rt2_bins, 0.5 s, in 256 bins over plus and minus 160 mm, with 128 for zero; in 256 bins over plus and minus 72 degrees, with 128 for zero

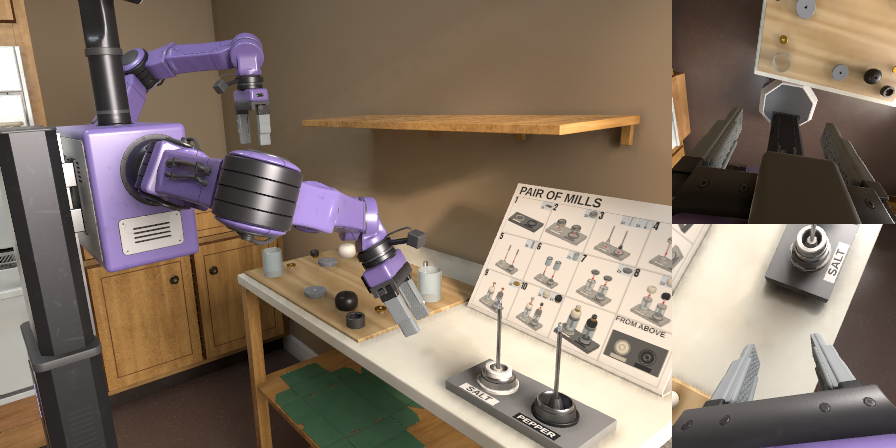R 395 -465 82, 25 -43 -87, -87 -50 -1, 61. L 400 100 381, 0 0 -100, 0 -100 0, 94. Base. Camera -198 -1058 475, 57 79 -24, 80 -60 -5

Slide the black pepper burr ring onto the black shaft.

0 130 217 131 128 128 117 90 128 128 128 128 128 128 0 128 128 128
